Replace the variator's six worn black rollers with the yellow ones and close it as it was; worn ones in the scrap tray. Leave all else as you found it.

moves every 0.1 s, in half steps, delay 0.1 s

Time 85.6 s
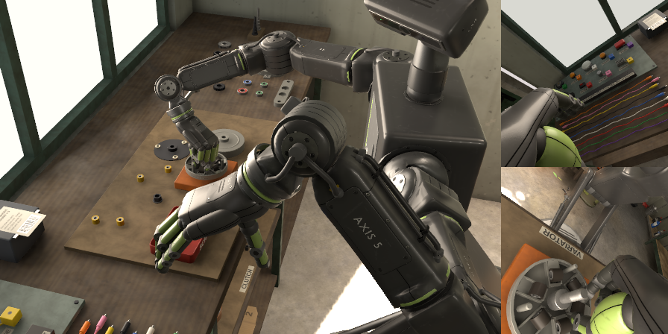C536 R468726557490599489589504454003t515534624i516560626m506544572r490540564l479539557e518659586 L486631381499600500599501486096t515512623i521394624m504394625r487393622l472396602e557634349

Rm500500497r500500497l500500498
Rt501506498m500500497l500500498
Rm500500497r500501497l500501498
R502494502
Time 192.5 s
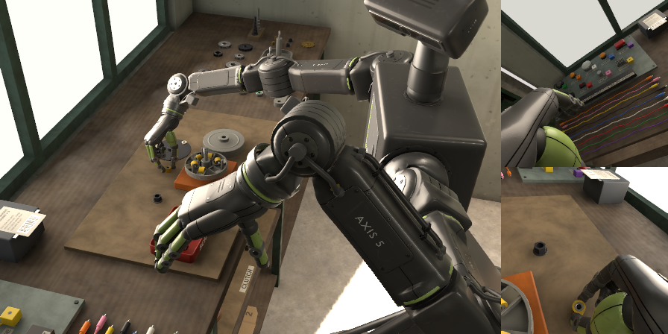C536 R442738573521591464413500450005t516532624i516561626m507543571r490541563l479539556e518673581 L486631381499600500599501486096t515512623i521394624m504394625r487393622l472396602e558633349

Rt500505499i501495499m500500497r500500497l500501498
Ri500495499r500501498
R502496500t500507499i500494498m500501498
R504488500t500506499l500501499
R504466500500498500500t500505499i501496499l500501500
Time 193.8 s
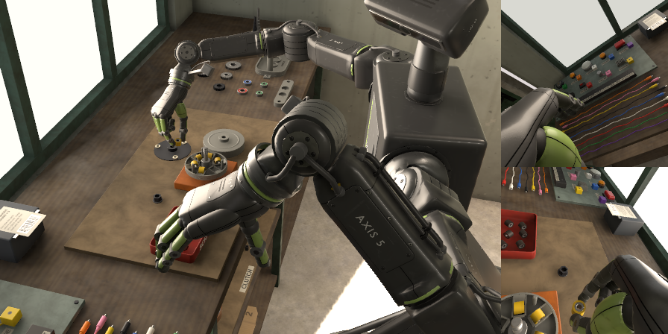C536 R452712568518596480427500432006t515531624i515562626m506543571r490540564l478539558e533656600 L486631381499600500599501486096t515512623i521394624m504394625r487393622l472396602e558633349

R536480483514468516500m500500501r500500501
R534486483512468518500
R532488485510468520500
R532492487510468520500
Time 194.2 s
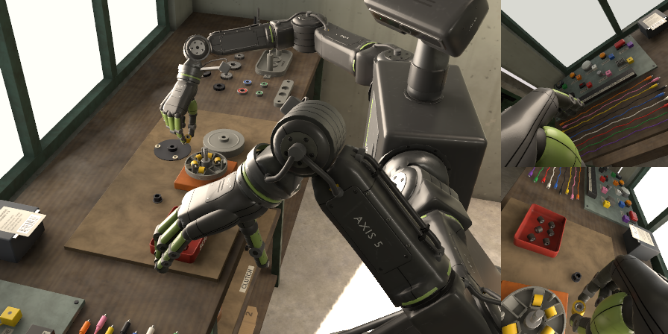C536 R458707565508600495445500416006t515531624i515562626m506543572r490540564l478539558e539653604 L486631381499600500599501486096t515512623i521394624m504394625r487393622l472396602e558633349

R530494487508470520500
R530496487506470520500r500500499
R528498489506468520500
R526500491506468522500
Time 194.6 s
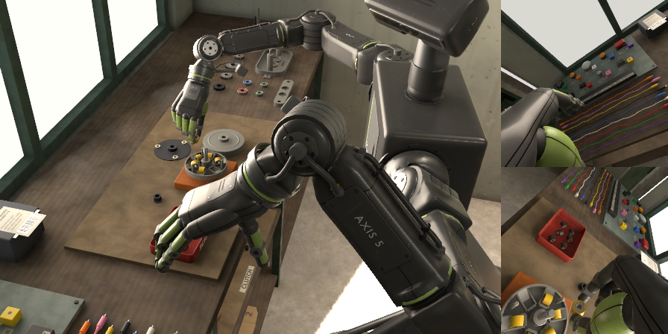C536 R464706562492600502467499406006t515531624i515562626m506543572r490540564l478539558e544653607 L486631381499600500599501486096t515512623i521394624m504394625r487393622l472396602e558633349

R526500491504468522500
R526502491502468522500
R526504491500468522500e522498510
R524506493498470522500e524498509
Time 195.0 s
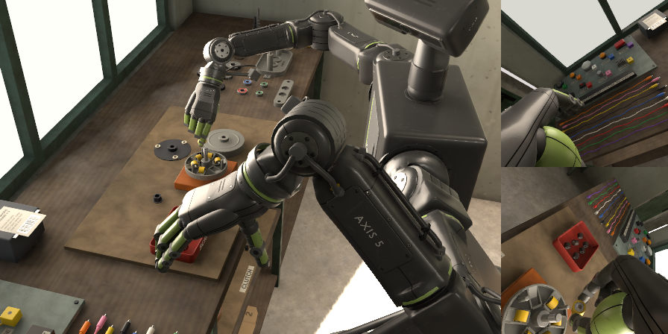C536 R469707560475597502491500400006t515531624i515562626m506543572r490540564l478539558e550654609 L486631381499600500599501486096t515512623i521394624m504394625r487393622l472396602e558633349

R522506496498470522500e524510507
R522508496496468522500e520512506
R520510498496468522500
R518514498494468522500
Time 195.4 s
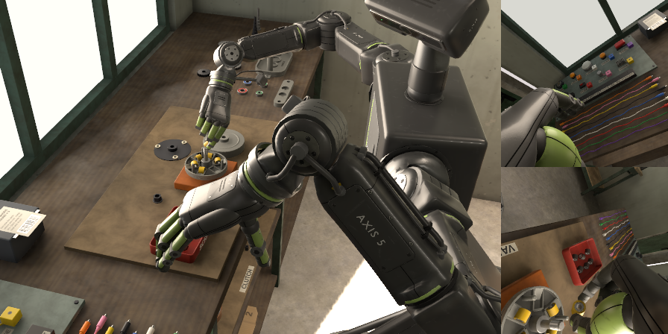C536 R473708559459591494514499401006t515531624i515562626m506543572r490540564l478539558e555655611 L486630381499600500599501486096t515512623i521394624m504394625r487393622l472396602e558633349

R516514498492468522500
R516514500492468520500
R514516500490468520500
R512520502488468520500
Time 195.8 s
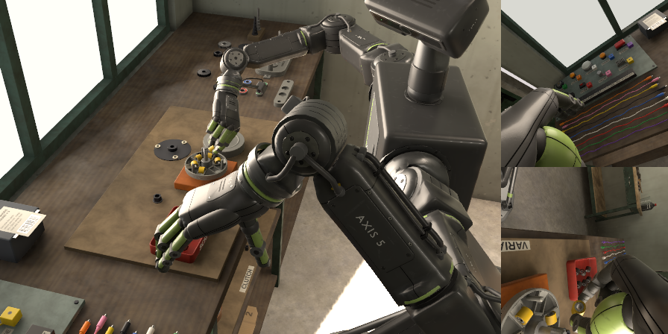C536 R476711557448583478537499407006t515531624i515562626m506543572r490540564l478539558e559658612 L486631381499600500599501486096t515512623i521394624m504394625r487393622l472396602e558633349

R510522502488470520500
R508524502488470520500
R504526504488470518500
R502524504490474514500
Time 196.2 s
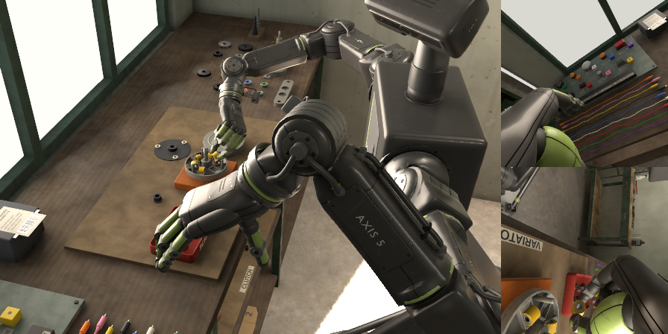C536 R478716557444572459558499419006t515531624i515562626m506543572r490540564l478539558e559662611 L486631381499600500599501486096t515512623i521394624m504394625r487393622l472396602e558633349

R502518504492482510500
R502508502496490506500
R500502500
R500500500500500500500
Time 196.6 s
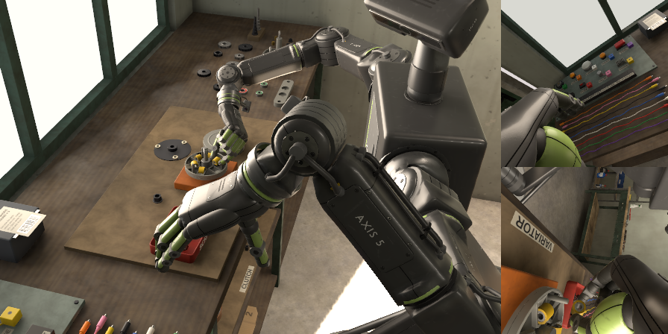C536 R478719557445564447569500428006t515531624i515562626m506543572r490540564l478539558e556665610 L486631381499600500599501486096t515512623i521394624m504394625r487393622l472396602e558633349

Ri501497499m500500499
hold
R502500502i500497499
R502506504t500505499i500495499l501501499
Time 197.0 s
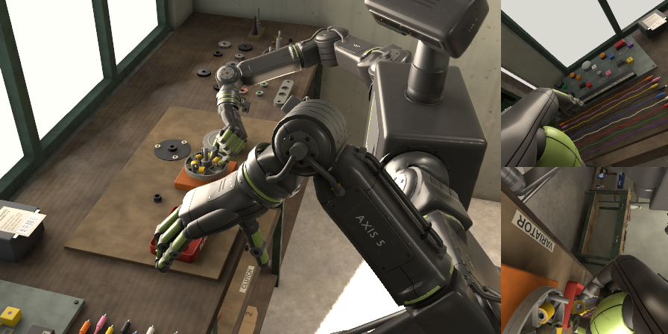C536 R478720557445564447569500428006t515531624i516561626m506543572r490540564l478539558e556666609 L486631381499600500599501486096t515512623i521394624m504394625r487393622l472396602e558633349

R502512506m500500498r500501498l501501498
R502516506e502518496
R500518506m500500498
R500516504
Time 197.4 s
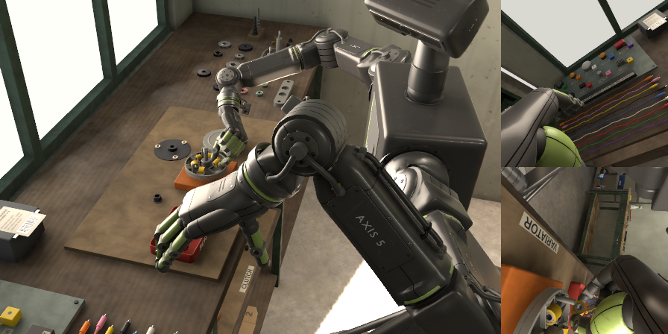C536 R478722558445564447569500428006t515531624i515560626m506543570r490541562l479540556e556667609 L486631381499600500599501486096t515512623i521394624m504394625r487393622l472396602e558633349

R500510502i501497498l500500499
R500506500t500503500i500497499e502516496
R500502498i500498499l500500501
R498500496t501505499i501496499m500500501
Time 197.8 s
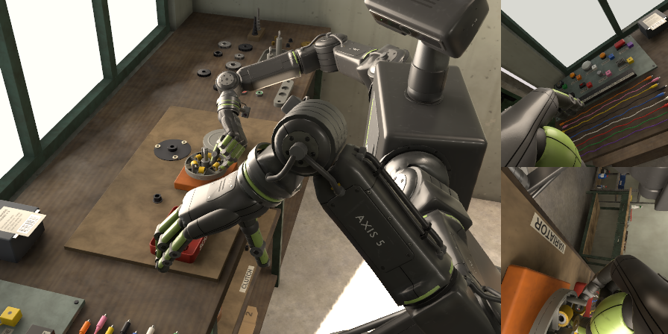C536 R478725559445564447569500428006t515531625i516561625m506543569r490541562l479540555e556670608 L486631381499600500599501486096t515512623i521394624m504394625r487393622l472396602e558633349

R496498496m500501500l500500501
R496498496l500500499
Rt500502500i500498500m500500499l500500499
R500500498t500499500i499500500m500499500l501500500
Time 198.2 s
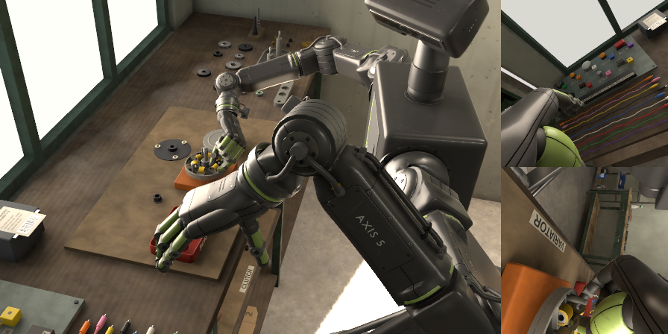C536 R477725558445564447569500428006t515532625i516561625m506544569r490541562l479540556e555671608 L486631381499600500599501486096t515512623i521394624m504394625r487393622l472396602e558633349

R502500498t499497500i499502500l500500501
Rt500495500i500504500
R502498500t500495500i500506500m500500501r500500501l500500501
Rt500497500m500500502r500500502l500500502
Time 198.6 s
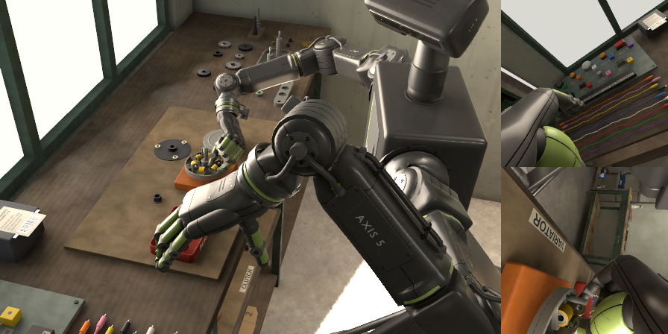C536 R477725557445564447569500428009t515529625i515562626m506543570r490541562l478540556e555671608 L486631381499600500599501486096t515512623i521394624m504394625r487393622l472396602e558633349

Ri499502500r500499503l500499502
Rt500498500m500500502r500499503l500500502
Rm500500502
R500496502m500500502l501500501
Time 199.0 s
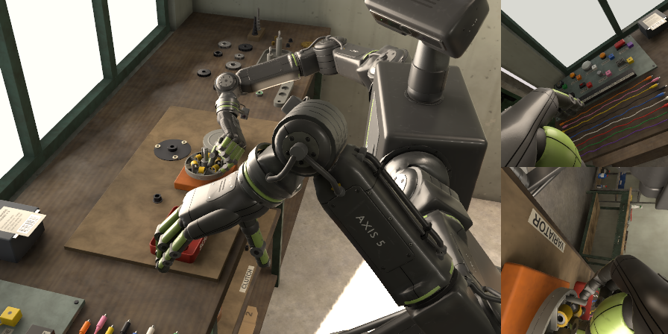C536 R477725557445564447569500428012t515528625i515567626m506543572r491540565l478539559e555671608 L486631381499600500599501486096t515512623i521394624m504394625r487393622l472396602e558633349

R500488500t500498500m500500502
R504478498
R508468496
R508468494t500501500
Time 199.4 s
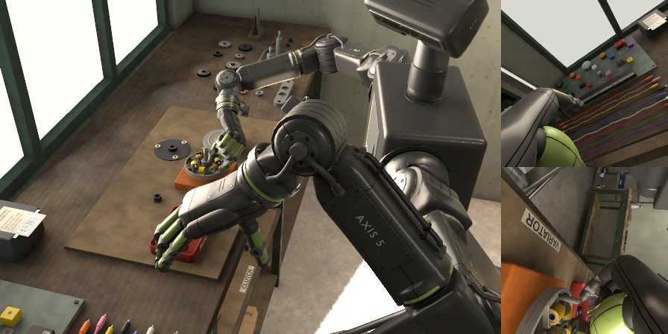C536 R478722557445564447569500428014t515526625i515567626m506543574r491540566l479539559e556670608 L486631381499600500599501486096t515512623i521394624m504394625r487393622l472396602e558633349

R506478494
R504490496
hold
R502496500502500500500
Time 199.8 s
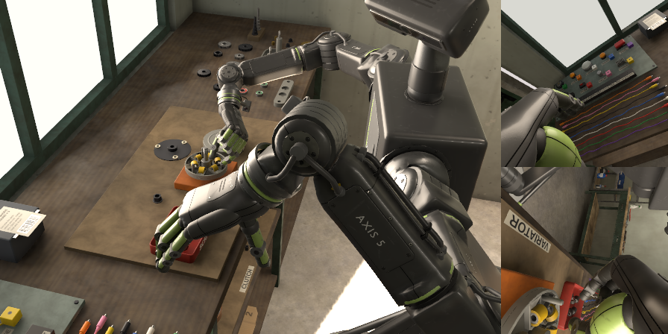C536 R479718556445564447569500428013t515527625i515567626m506543574r491540566l479539559e557669609 L486631381499600500599501486096t515512623i521394624m504394625r487393622l472396602e558633349

R500490502504504496500
R496476504512514486500
R492458504523526469500
R484450508533536453500
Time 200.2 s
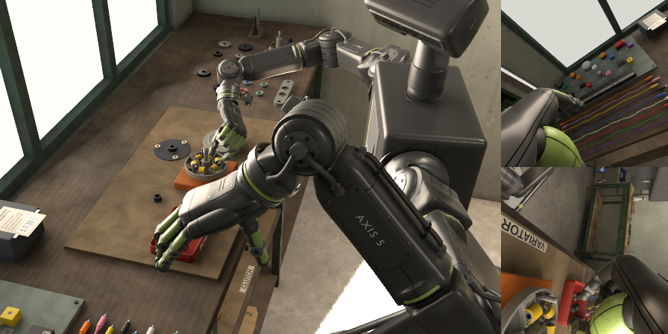C536 R478715557447572455564499423013t515527625i515567626m506543574r491540566l479539559e557667610 L486631381499600500599501486096t515512623i521394624m504394625r487393622l472396602e558633349

R476454515537542443500e448462489
R470466521535546437500
R465480529529546435500
R469496529521540444500
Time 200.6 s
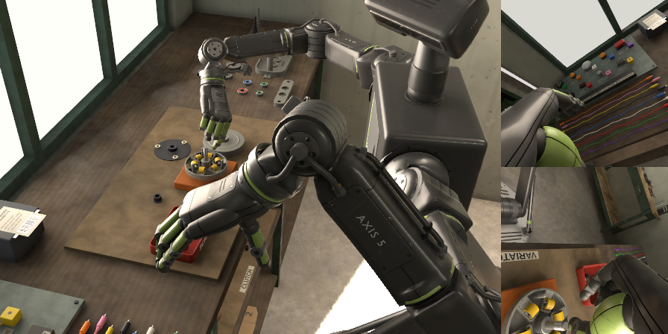C536 R473708562481598493532499405013t515527625i515567626m506543574r491540566l479539559e542659605 L486631381499600500599501486096t515512623i521394624m504394625r487393622l472396602e558633349

R476506523513526462500
R488508514506514480500
hold
R502500502
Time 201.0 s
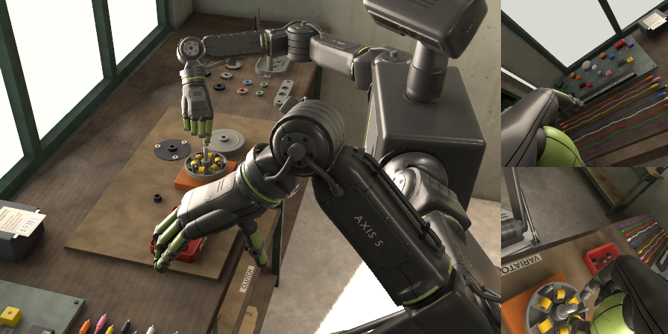C536 R470709566500600500520500402013t515527625i515567626m506543574r491540566l479539559e534659601 L485631381499600500599501486096t515512623i521394624m504394625r487393622l472396602e558633349

hold
hold
Rt500499500i500502500
Rt500491502i500511502
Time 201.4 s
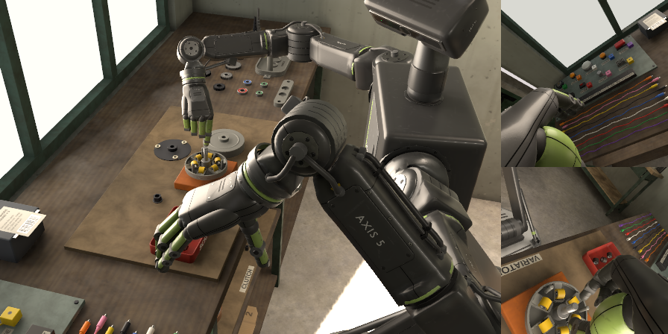C536 R470709566500600500520500402013t515527625i515567626m506543574r491540566l479539559e534659601 L486631381499600500599501486096t515512623i521394624m504394625r487393622l472396602e558633349

Rt500477502i500525501
Rt500467500i500532499
Rt500470496i500527496
Rt500482496
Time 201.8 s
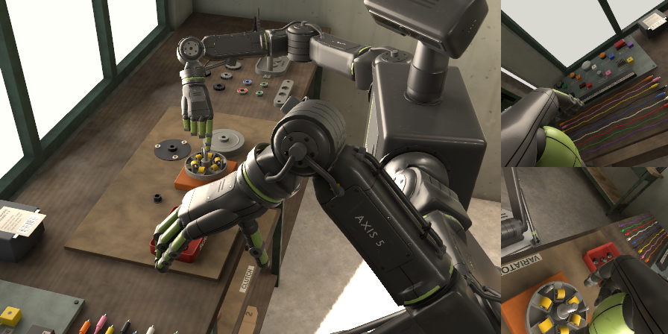C536 R470709566500600500520500402054t515500626i515596626m506543574r491540566l479539559e534659601 L486631381499600500599501486096t515512623i521394624m504394625r487393622l472396602e558633349

hold
hold
hold
hold
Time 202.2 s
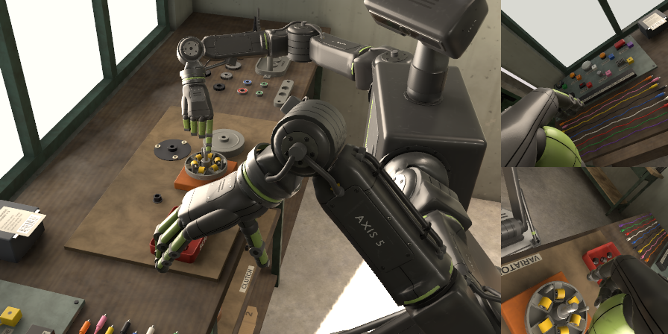C536 R470709566500600500520500402069t515489623i515602625m506543574r491540566l479539559e534659601 L486631381499600500599501486096t515512623i521394624m504394625r487393622l472396602e558633349

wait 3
R500498504500504500500t500506501i500497500
R498498508500508500500t500515501i500489501
R488498520500524498500t500516498i500490500
R475498535502542494500t500514493
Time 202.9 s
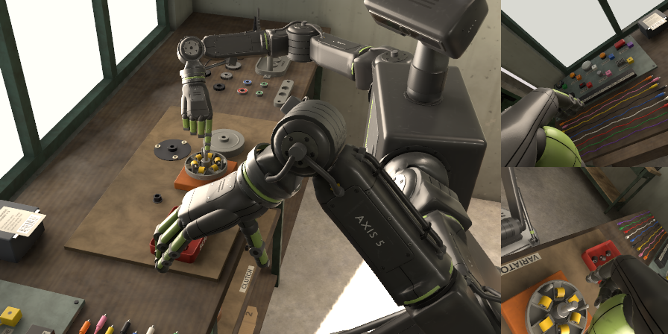C536 R469709567500600500517500401060t515494624i515597626m506543574r491540566l479539559e535659601 L486631381499600500599501486096t515512623i521394624m504394625r487393622l472396602e558633349

R461502549500560492500t500512486i500493491
R453506559500570494500t501510485i501489484e502496504
R451514565498572494500t501512489i501489483e500498502
R453520563498568494500t501505495i501491490e496504498
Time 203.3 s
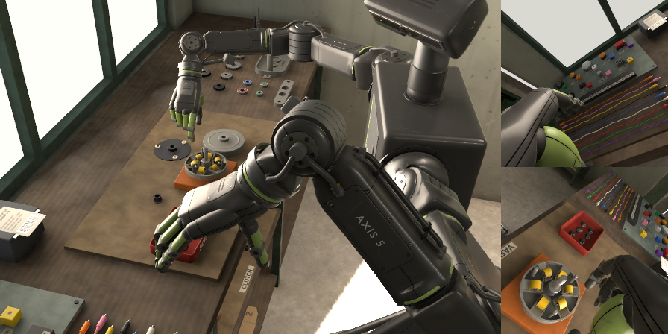C536 R461710576505600499476500403035t515513612i515583618m506543574r491540566l479539559e535659601 L486631381499600500599501486096t515512623i521394624m504394625r487393622l472396602e558633349

R455532559498566494500t500503498i500497496e496508496
R457540557498562496500t501502499i501496499
R463548551496556496500t500502499i500498499
R469556545496550498500t500504499i500496499m500500497r500500498l500500498
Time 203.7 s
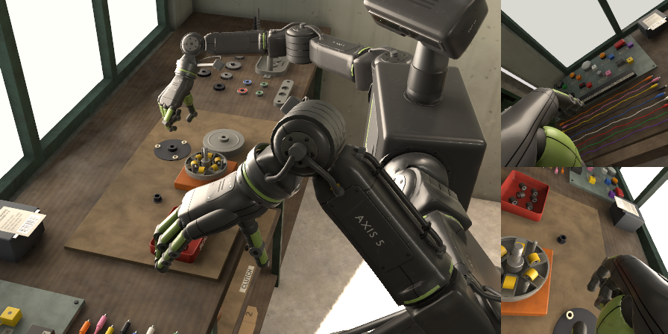C536 R451717590509599492432500427025t516519606i516575608m506543574r491540566l479539559e534660600 L486631381499600500599501486096t515512623i521394624m504394625r487393622l472396602e558633349

R475564535498542498500t500499500i500499500m500501500r499500500l500499500
R481562526498534500500t500502500i500497500m500500499r500500499l500500499
R488548514500522500500t500498500i500499500m500500502r500500501l500500501
R496530508500512500500t500502500i500497500m500500499r500500499l500500499
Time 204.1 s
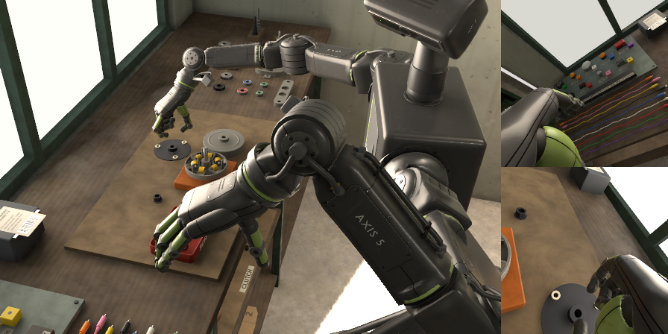C536 R445730597507599486412500452022t516521606i517572607m506544573r490540565l479539559e531667597 L486631381499600500599501486096t515512623i521394624m504394625r487393622l472396602e559633349

R500514502t500500501i500502500m500500501r500500501l500500501
R502504502
Rt500499500
hold
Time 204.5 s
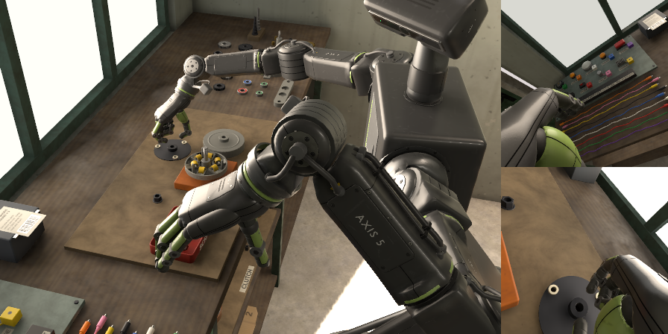C536 R444735598507599486410500457021t516522607i517572607m506543574r490540565l479539559e530669595 L486631381499600500599501486096t515512623i521394624m504394625r487393622l472396602e559633349

hold
hold
R502496500500502500500
hold
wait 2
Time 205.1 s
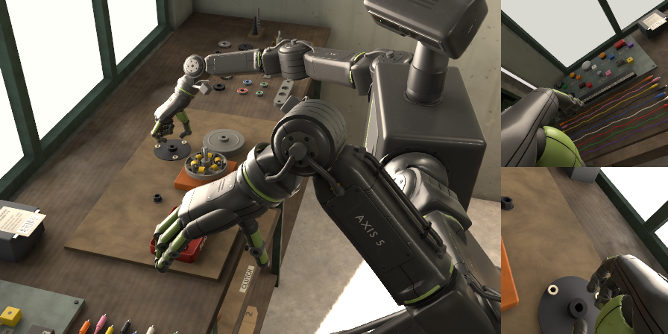C536 R444734598507599486409500458022t516521606i517573607m506543574r490540566l479539559e531669596 L486631381499600500599501486096t515512623i521394624m504394625r487393622l472396602e558633349

R500504498
R498510498
R496518500
R496524500
R498526498
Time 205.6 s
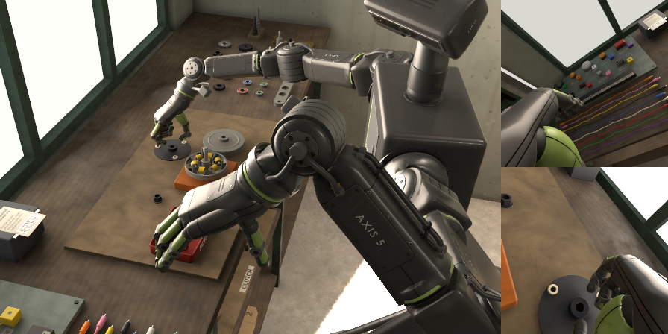C536 R443737598507599486409500458022t516521606i517573607m506543574r490540566l479539559e529670594 L486631381499600500599501486096t515512623i521394624m504394625r487393622l472396602e559633349

R500522498
R502514500
R502508500
hold
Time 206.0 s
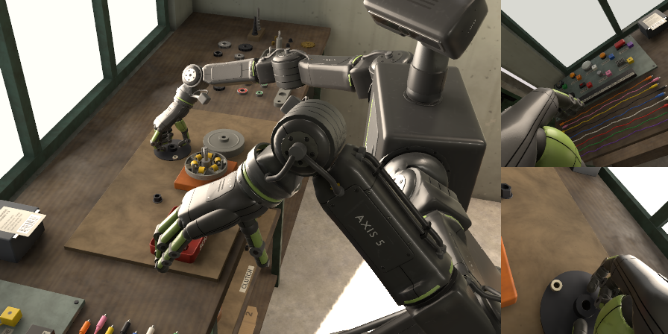C536 R443742598507599486409500458022t516521606i517573607m506543574r490540566l479539559e526673590 L486631381499600500599501486096t515512623i521394624m504394625r487393622l472396602e559633349

hold
Rt501505501i500496501
Rt501505500
Ri500495500
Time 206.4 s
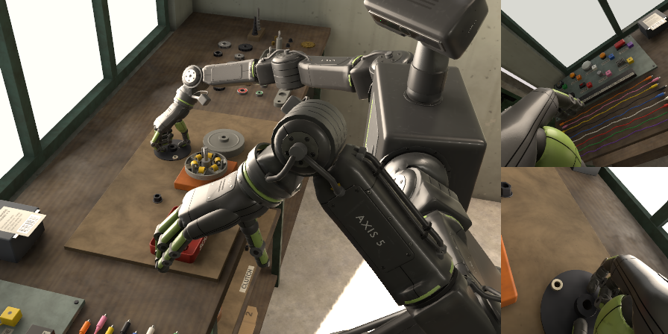C536 R443742598507599486409500458019t517523606i517571607m506543574r490540566l479539559e526673590 L486631381499600500599501486096t515512623i521394624m504394625r487393622l472396602e559633349

Ri500495500
Ri501495500
Rt499496500i500495500
Rt500499500i500499500
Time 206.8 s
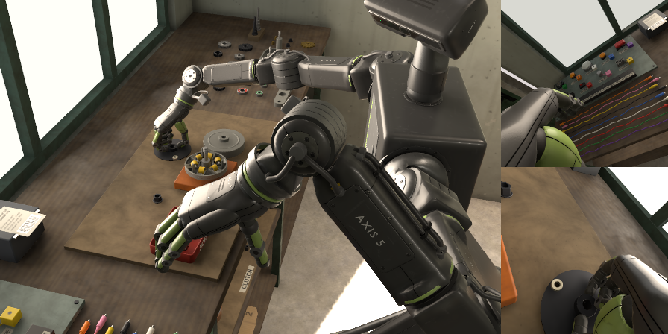C536 R443742598507599486409500458014t517525606i517565608m506543574r490540566l479539559e526673590 L486631381499600500599501486096t515512623i521394624m504394625r487393622l472396602e558633349

Rt500503499i501497498m500500499r500500499l500500499
Rt501509498i501494497m500500497r500500497l501500497
Rt501511497i502491496
Rm500500497r500500497
Rt500507498i501492497m500500497r500500497l501500498
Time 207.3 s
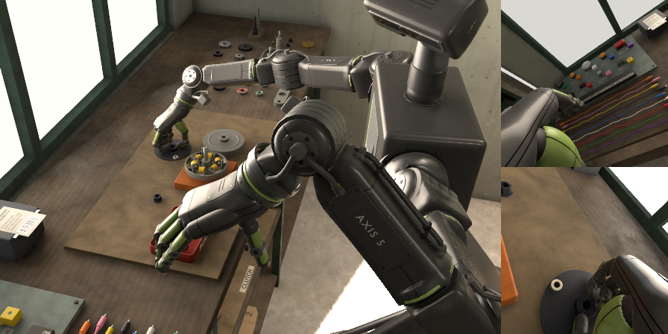C536 R443742598507599486409500458013t517526606i518565607m506543571r490540563l479539557e526673590 L486631381499600500599501486096t515512623i521394624m504394625r487393622l472396602e558633349

Rt500504499i500494499m500500497l500500498
Rt500505498i500493498m500500497r500500497l500500498
Rt500506498i501492497m500500497r500500497l500500498
Rt500508497i502490496m500500497l500501498
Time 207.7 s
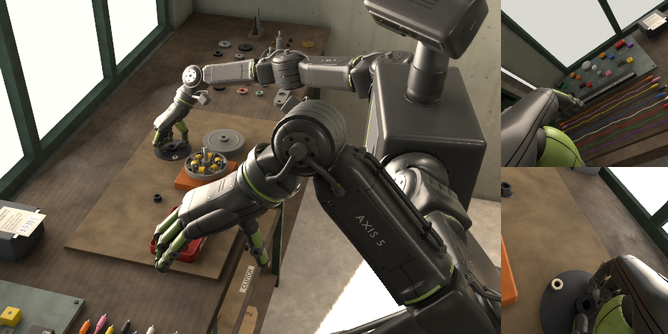C536 R443742598507599486409500458012t517527607i517565608m506543568r491540560l479539555e526673590 L486631381499600500599501486096t515512623i521394624m504394625r487393622l472396602e558633349

R502494500t500509496i502489495m500500497r500501498l500501498
R504484498500498500500t500510496m500500497l500501498
R508458494500492502500t500508496i502490495m500501498r499501499
R512434488500486502500t500509496i502489494r499501499l500501499e521464532
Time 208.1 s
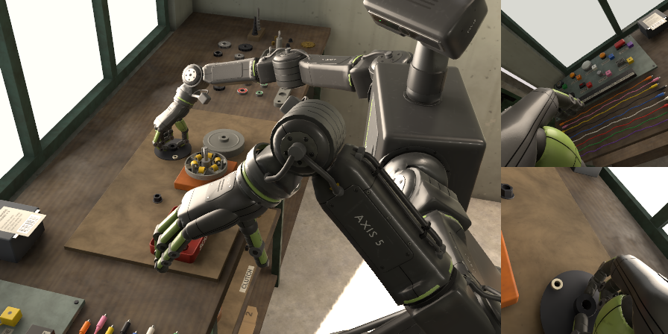C536 R443740598507599486410500457012t517527607i517565608m506544564r491541558l479540552e527673591 L485631381499600500599501486096t515512623i521394624m504394625r487393622l472396602e559633349

R518418480500480500500i502488494m500501499e519456530
R523416467498472500500r500501499l500501499e519458526
R529426461498466500500r500501499
R533440457500464498500
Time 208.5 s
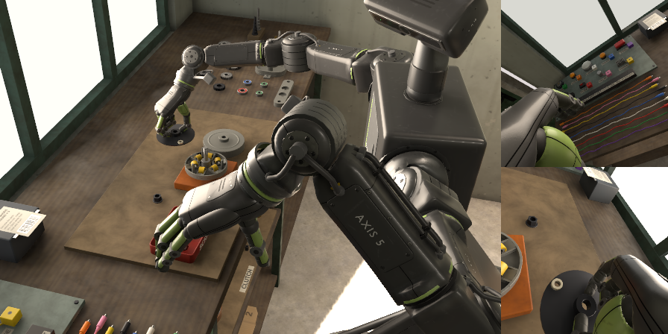C536 R447724592509599487419500441013t517527607i517565608m506545563r490542557l478541551e532664598 L486631381499600500599501486096t515512623i521394624m504394625r487393622l472396602e558633349

R535452457500464498500
R535462455500464500500
R535470455500464500500
R535476453498464500500
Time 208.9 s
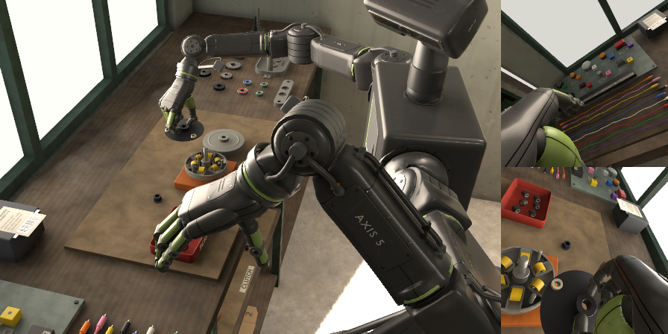C536 R455715583512599491438501421013t517527607i517565608m506545563r490542556l478542551e535660601 L486631381499600500599501486096t515512623i521394624m504394625r487393622l472396602e558633349

R535482455498464498500
R537486455500464498500
R535490455500462500500
R533496457500464500500e492496496
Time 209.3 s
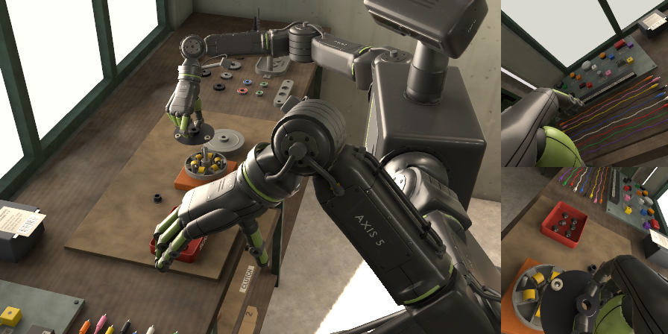C536 R462712573514599495462501407013t517527607i517565608m506545563r490542556l478542551e536660601 L486631381499600500599501486096t515512623i521394624m504394625r487393622l472396602e558633349

R531502459498466500500e494498496
R529504465498468500500
R521506476500476498500
R512504486500486500500
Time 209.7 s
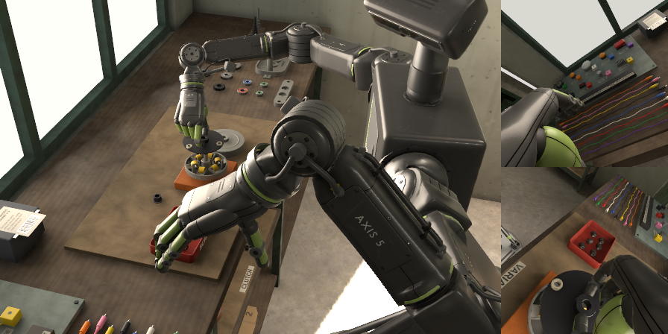C536 R469713565515599499486501401013t517527607i517565608m506545563r490542556l478542551e535660601 L486631381499600500599501486096t515512623i521394624m504394625r487393622l472396602e559633349

R506500494500494500500
hold
hold
hold
R502502500498500500500
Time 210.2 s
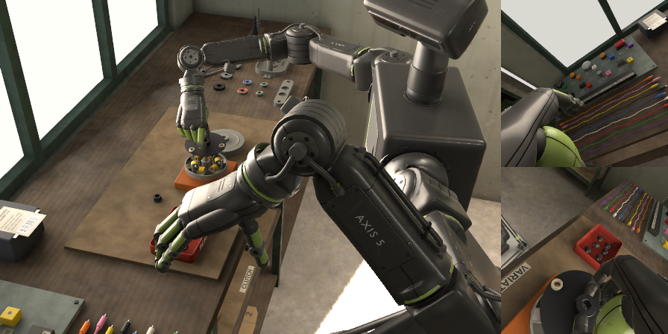C536 R470714563515599500491501400013t517527607i517565608m506545563r490542556l478542551e534660600 L486631381499600500599501486096t515512623i521394624m504394625r487393622l472396602e559633349

R502506500
R502510502498498500500
R502512502
R502510500
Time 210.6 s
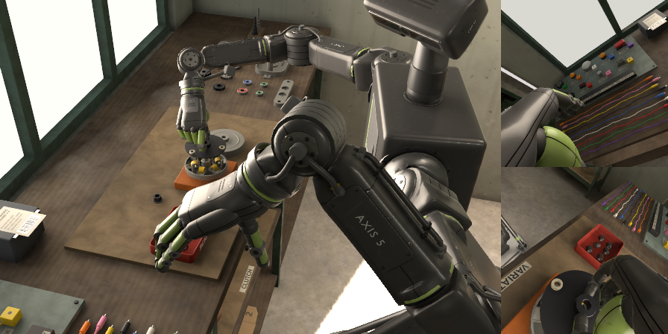C536 R470716564516599498492500400013t517527607i517565608m506545563r490542556l478542551e534661600 L486631381499600500599501486096t515512623i521394624m504394625r487393622l472396602e559633349

R500506500
hold
hold
hold
R502502500
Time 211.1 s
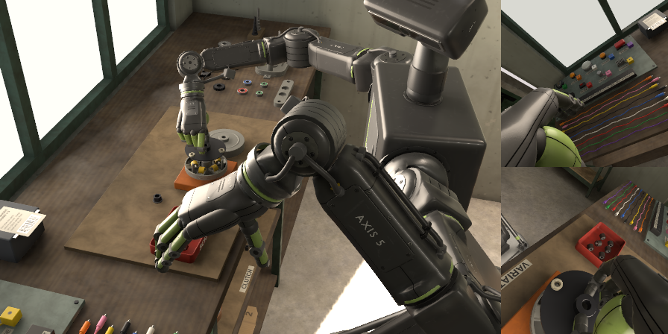C536 R469718564516599498492500400013t517527607i517565608m506545563r490542556l478542551e533662599 L486631381499600500599501486096t515512623i521394624m504394625r487393622l472396602e559633349

R502508500
R502514502
R502518502
R502514500
